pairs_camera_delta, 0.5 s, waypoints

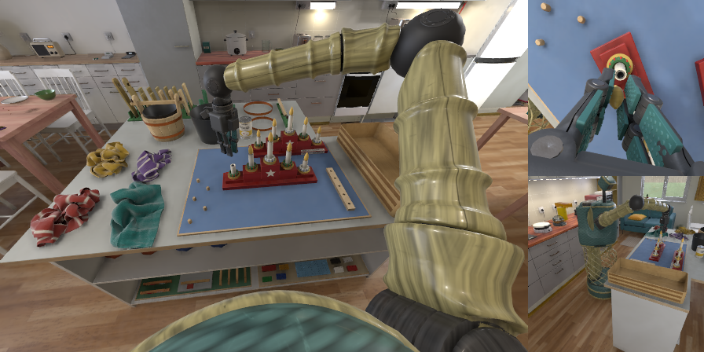R -129 -102 700, 0 73 68, 57 -56 60, 15. Base. Head -20 43. Camera 593, 0 -73 -68

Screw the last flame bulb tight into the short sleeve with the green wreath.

position x=-1 y=+18 z=+19 rotation rx=+0.3 ry=-0.3 rz=+0.1 grip=-6 | base forward=+0 left=+0 turn_left=+0.0
